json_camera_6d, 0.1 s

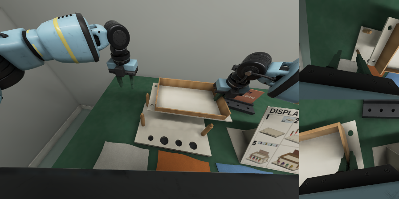R 346 -4 508, 2 50 86, 99 13 -10, 5. L -108 -70 478, 0 67 74, 98 13 -11, 46. Base. Camera 1373, 0 -67 -74
{"right": {"position": [0.346, -0.004, 0.508], "rotation": [0.160, -0.855, 0.494, 0.987, 0.128, -0.100], "gripper": 0.005}, "left": {"position": [-0.108, -0.070, 0.478], "rotation": [0.174, -0.732, 0.659, 0.985, 0.133, -0.113], "gripper": 0.046}, "base": [0.000, 0.000, 0.000]}

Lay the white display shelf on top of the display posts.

{"right": {"position": [0.335, 0.000, 0.507], "rotation": [0.172, -0.856, 0.488, 0.985, 0.146, -0.091], "gripper": 0.000}, "left": {"position": [-0.108, -0.070, 0.478], "rotation": [0.174, -0.732, 0.658, 0.985, 0.132, -0.113], "gripper": 0.046}, "base": [0.000, 0.000, 0.000]}
